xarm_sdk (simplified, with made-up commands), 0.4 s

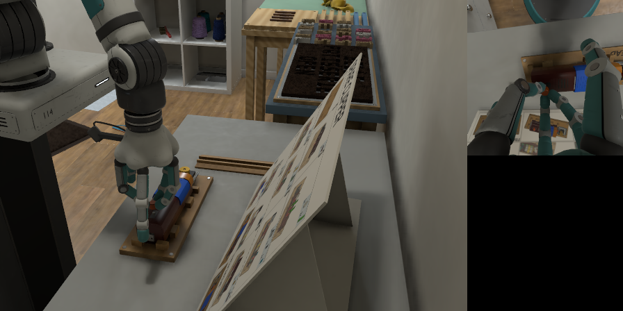R 423 -117 890, 0 0 -100, 80 61 0, 9, tips 0 -13 146, 89 -29 145, 7 10 146, -7 10 146, -90 -29 145. Base. Camera 788 -694 1364, -30 82 -50, 94 34 0
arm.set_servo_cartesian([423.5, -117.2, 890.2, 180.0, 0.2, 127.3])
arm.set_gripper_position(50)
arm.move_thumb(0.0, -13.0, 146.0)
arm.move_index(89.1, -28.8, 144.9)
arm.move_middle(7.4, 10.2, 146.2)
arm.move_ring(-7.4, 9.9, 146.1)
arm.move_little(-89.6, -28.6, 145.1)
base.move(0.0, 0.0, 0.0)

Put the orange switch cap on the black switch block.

arm.set_servo_cartesian([424.3, -117.6, 879.9, 179.9, 0.2, 127.3])
arm.set_gripper_position(0)
arm.move_thumb(0.0, -5.4, 142.3)
arm.move_index(88.8, -28.7, 145.1)
arm.move_middle(2.6, 4.2, 142.3)
arm.move_ring(-2.9, 4.4, 142.7)
arm.move_little(-89.4, -28.5, 145.1)
